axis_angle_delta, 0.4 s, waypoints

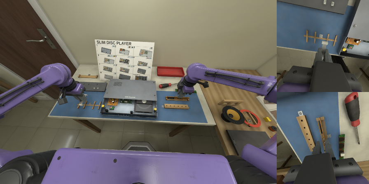R 469 -265 69, 0 0 -100, 100 -3 0, 18. L 385 345 113, 0 0 -100, -3 -100 0, 11. Base. Head 2 55. Camera 122 3 589, 57 2 -82, 4 -100 0

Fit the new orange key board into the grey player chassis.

right position: 0.6 -0.1 -3.4; rotation: 0.04 0.10 0.99 0.9
left position: 0.0 0.0 0.0; gripper: 0.0
base: 0.0 0.0 0.0
